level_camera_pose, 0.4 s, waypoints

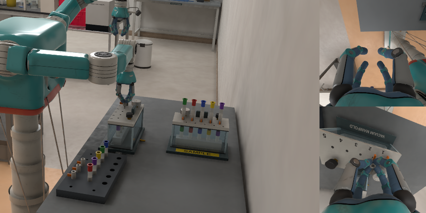R -98 573 1556, 0 100 -1, 60 0 80, 8, tips 0 -10 122, 10 0 122, 0 11 122, -11 0 122. L -167 386 1988, -1 100 0, 59 0 -81, 36, tips 0 25 123, 25 0 123, 0 -25 123, -25 0 123. Base. Camera 1555, 3 36 93, 100 -8 0
R475643639500600499560500580008t500500500i500500500m500500500r500500500 L458596747499600500559500419036t500500500i500500500m500500500r500500500 B500500500

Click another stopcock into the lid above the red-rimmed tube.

R475646639500600499560500580000t500519487i472500478m500473481r528500479
